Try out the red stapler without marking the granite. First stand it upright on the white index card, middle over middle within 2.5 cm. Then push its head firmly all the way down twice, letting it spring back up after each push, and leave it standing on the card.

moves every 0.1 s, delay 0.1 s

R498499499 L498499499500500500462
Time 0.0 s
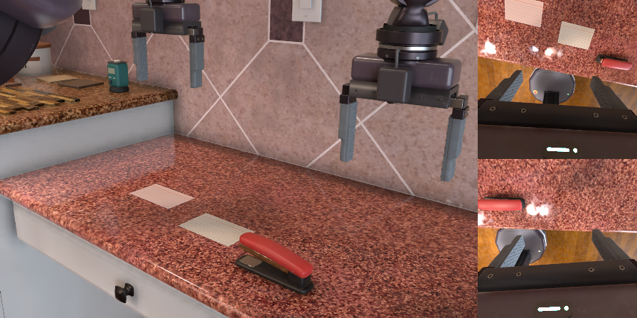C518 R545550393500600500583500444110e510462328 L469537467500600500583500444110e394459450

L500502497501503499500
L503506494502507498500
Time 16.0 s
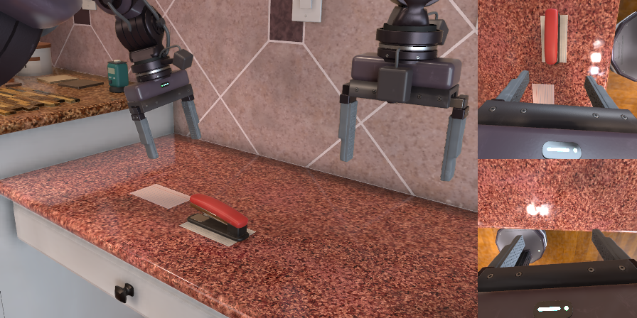C518 R545550393500600500583500444110e511462328 L470568472525597497429516431090e381476468

hold
hold
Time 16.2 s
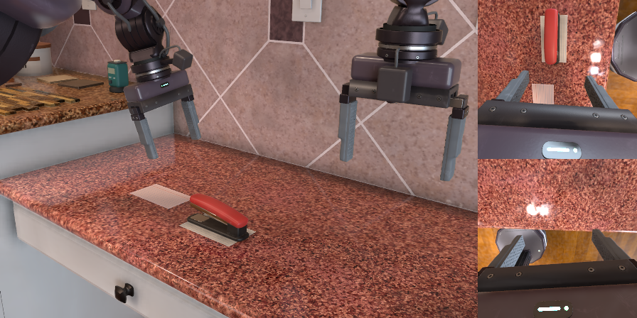C518 R545550393500600500583500444110e511462328 L470568472525597497429516431090e381476468

hold
hold
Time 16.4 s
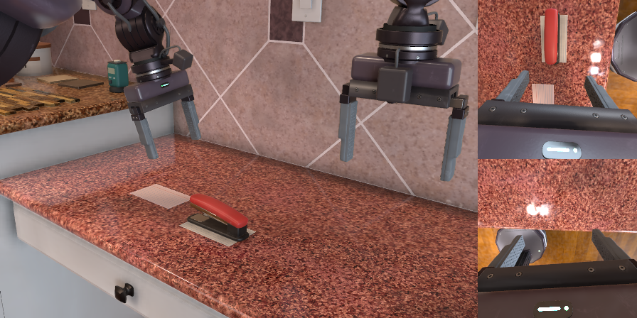C518 R545550393500600500583500444110e511462328 L470568472525597497429516431090e381476468

hold
hold
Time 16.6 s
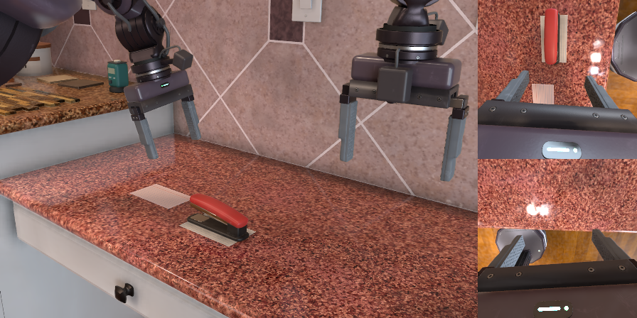C518 R545550393500600500583500444110e511462328 L470568472525597497429516431090e381476468

hold
hold
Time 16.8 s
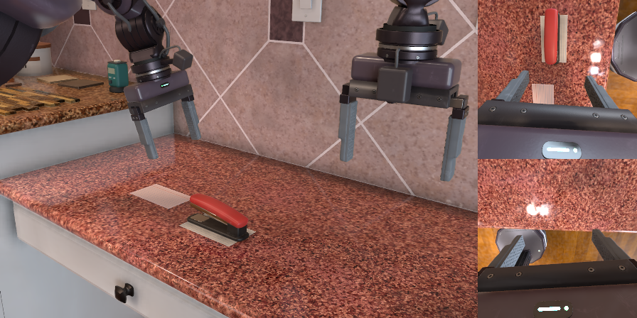C518 R545550393500600500583500444110e511462328 L470568472525597497429516431090e381476468

done
